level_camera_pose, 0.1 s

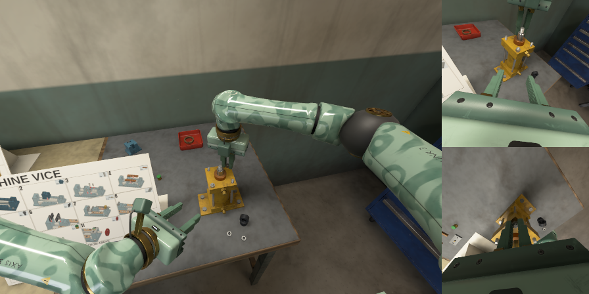R 22 456 401, 1 100 -1, 94 -1 -34, 12. L -86 448 228, 47 49 74, 84 0 -54, 48. Base. Head -13 44. Camera 621, 0 69 72, 100 0 0
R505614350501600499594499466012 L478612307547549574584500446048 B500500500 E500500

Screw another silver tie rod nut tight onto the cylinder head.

R505614350501600498566498425007
